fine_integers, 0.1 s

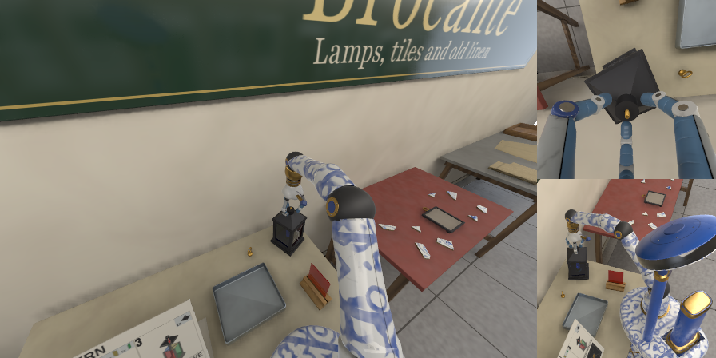R 622 156 235, 0 0 -100, 0 100 0, 48, tips 0 -32 146, 28 15 146, -28 16 146. Base. Camera 27 165 826, 80 13 -58, 16 -99 0
62204,15623,23515,43,-31374,41,4771,0,-3203,14632,2764,1547,14606,-2765,1583,14608,0,0,0

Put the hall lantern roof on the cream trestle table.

62223,15659,23524,51,-31412,35,4731,0,-3133,14618,2669,1546,14603,-2773,1578,14603,3,1,0
